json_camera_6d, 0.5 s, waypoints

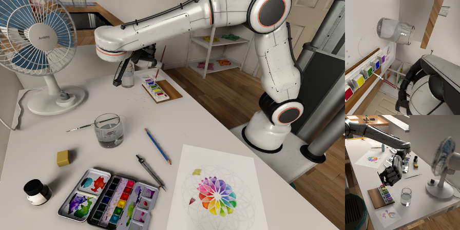R -51 -220 745, 76 12 64, -50 -51 70, 0, tips 24 56 155, 27 77 156, 9 64 89, -15 61 80, -31 57 75. Base. Camera 436, 7 -77 -63
{"arm": {"position": [-0.051, -0.220, 0.745], "rotation": [-0.410, 0.851, 0.328, -0.500, -0.511, 0.699], "gripper": 0.000, "thumb": [0.024, 0.056, 0.155], "index": [0.027, 0.077, 0.156], "middle": [0.009, 0.064, 0.089], "ring": [-0.015, 0.061, 0.080], "little": [-0.031, 0.057, 0.075]}, "base": [0.000, 0.000, 0.000]}

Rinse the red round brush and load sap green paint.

{"arm": {"position": [-0.052, -0.221, 0.747], "rotation": [-0.410, 0.851, 0.328, -0.500, -0.510, 0.700], "gripper": 0.000, "thumb": [0.026, 0.061, 0.152], "index": [0.028, 0.072, 0.153], "middle": [0.009, 0.064, 0.089], "ring": [-0.014, 0.061, 0.080], "little": [-0.031, 0.056, 0.075]}, "base": [0.000, 0.000, 0.000]}
